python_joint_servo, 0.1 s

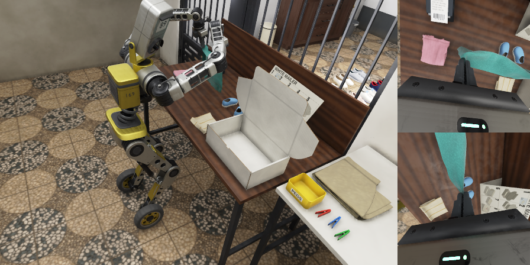R joints 114 7 -89 68 95 -94 -27, 524 4 1086, 30 -1 -96, 96 -2 30, 2. L joints 123 40 -103 85 102 -88 43, 529 210 1085, 29 -1 -96, -2 -100 0, 2. Torso joints 345. Base. Camera -437 -1236 1824, 44 63 -64, 86 -51 8
right.servo_j([1.985, 0.120, -1.554, 1.194, 1.661, -1.647, -0.469])
right.gripper.move(0.002)
left.servo_j([2.141, 0.696, -1.801, 1.491, 1.788, -1.529, 0.744])
left.gripper.move(0.002)
torso.move(0.345)
base.move(0.000, 0.000, 0.000)

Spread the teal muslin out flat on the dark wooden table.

right.servo_j([1.962, 0.107, -1.563, 1.160, 1.637, -1.624, -0.492])
right.gripper.move(0.001)
left.servo_j([2.114, 0.683, -1.806, 1.457, 1.767, -1.503, 0.723])
left.gripper.move(0.000)
